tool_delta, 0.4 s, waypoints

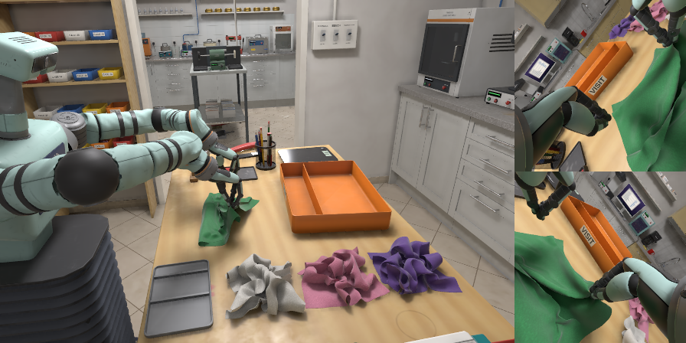R -83 448 787, 6 100 1, 95 -6 30, 0, tips 11 36 105, 18 40 105, 3 42 107. L -99 449 953, 5 100 1, -100 5 4, 0, tips 10 -37 102, 19 -40 105, 2 -42 106. Base. Camera 1448, -1 41 91, 100 3 0

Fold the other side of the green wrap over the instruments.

R504478488498499500500t505524489i497485493m502489494 L504521488501500500500t501498500i501498501m501501499 B500500500
